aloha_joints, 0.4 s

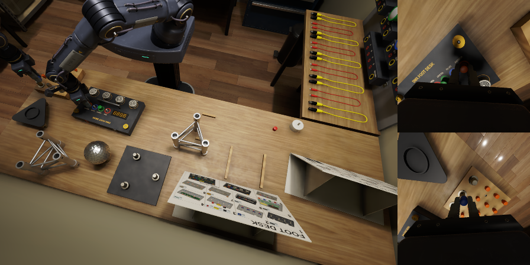R joints 16 34 -16 102 -15 36 32, 420 -396 116, 0 1 -100, -75 -67 0, 18. L joints -29 79 16 69 -42 53 16, 458 -154 55, 0 0 -100, -75 -66 0, 18. Torso joints 579. Base. Camera 811 473 858, -39 -7 -92, -25 97 3
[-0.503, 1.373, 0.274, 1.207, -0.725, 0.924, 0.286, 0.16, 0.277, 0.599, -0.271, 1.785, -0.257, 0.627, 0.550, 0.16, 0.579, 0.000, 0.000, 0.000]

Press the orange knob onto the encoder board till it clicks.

[-0.503, 1.360, 0.277, 1.214, -0.722, 0.930, 0.285, 0.30, 0.277, 0.599, -0.271, 1.786, -0.257, 0.626, 0.550, 0.00, 0.579, 0.000, 0.000, 0.000]
